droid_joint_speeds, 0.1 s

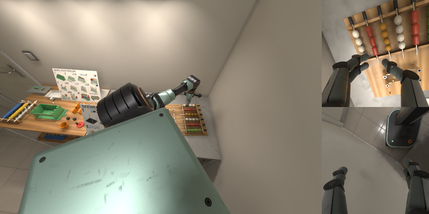R joints -34 6 136 -1 -103 -91, 224 -277 985, -3 -12 -99, -7 99 -12, 126, tips 0 -75 146, 12 74 147, -12 74 147. L joints 21 33 68 31 -88 35, 518 495 977, 7 1 -100, -68 -73 -6, 29, tips 0 24 146, 12 -23 147, -12 -22 147. Torso joints 915. Base. Head 66 52. Camera 83 69 1669, 25 55 -79, 91 -41 0

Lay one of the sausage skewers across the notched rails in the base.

[0.00, 0.00, 0.00, 0.00, 0.00, 0.00, 0.00, 0.000, 0.000, 0.000, 0.000, 0.000, 0.000, 0.000, 0.000, 0.000, 0.35, -0.29, -0.45, -0.47, 0.07, 0.60, 0.77, 0.000, 0.000, 0.000, 0.000, 0.000, 0.000, 0.000, 0.000, 0.000, 0.000, 0.000, 0.000, 0.00, 0.00, 0.00]
